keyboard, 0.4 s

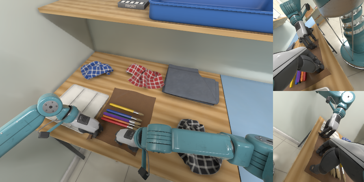R -37 525 162, 0 100 1, -86 0 51, 45, tips 15 17 125, 21 77 125, 4 77 125. L -184 529 210, -1 100 1, -100 -1 9, 0, tips 13 -55 121, 21 -46 124, 2 -49 125. Base. Head 9 49. Camera 1323, 0 75 66, 100 0 0

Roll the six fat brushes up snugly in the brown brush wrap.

R> f3
